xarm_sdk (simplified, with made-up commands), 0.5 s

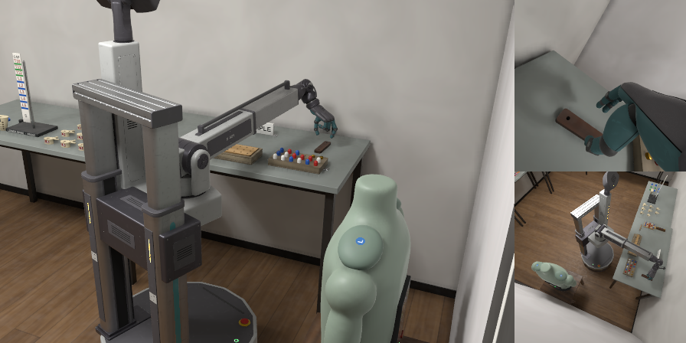R 863 -19 851, 0 0 -100, 26 -96 0, 56, tips 15 12 122, 24 83 123, 6 83 123, -9 32 78, -18 32 70. Base. Camera -1064 -1386 1673, 67 62 -40, 69 -73 2
arm.set_servo_cartesian([862.7, -18.6, 850.5, -179.9, -0.1, 15.3])
arm.set_gripper_position(510)
arm.move_thumb(15.2, 12.3, 122.2)
arm.move_index(23.7, 83.1, 123.1)
arm.move_middle(6.0, 83.3, 122.8)
arm.move_ring(-8.7, 31.6, 77.9)
arm.move_little(-18.3, 32.2, 70.3)
base.move(0.0, 0.0, 0.0)

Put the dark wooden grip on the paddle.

arm.set_servo_cartesian([858.5, -18.4, 823.8, -179.9, -0.1, 15.3])
arm.move_thumb(15.3, 12.2, 122.2)
arm.move_index(23.8, 82.8, 123.1)
arm.move_middle(6.0, 83.4, 122.9)
arm.move_ring(-8.8, 31.1, 77.1)
arm.move_little(-17.7, 32.5, 70.5)
base.move(0.1, 0.0, 0.0)
